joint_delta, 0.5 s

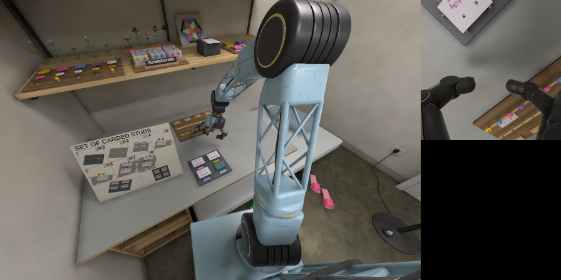R joints 11 22 13 115 3 40 -62, 648 32 853, 6 12 -99, 48 87 13, 48, tips 0 -37 158, 30 125 157, 0 34 160, -30 123 159. Torso joints 344. Base. Camera 19 186 1496, 67 -15 -72, -22 -98 0

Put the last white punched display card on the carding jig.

R541605555343474584312501t500500500i500500500m500500500r500502498 B500500500
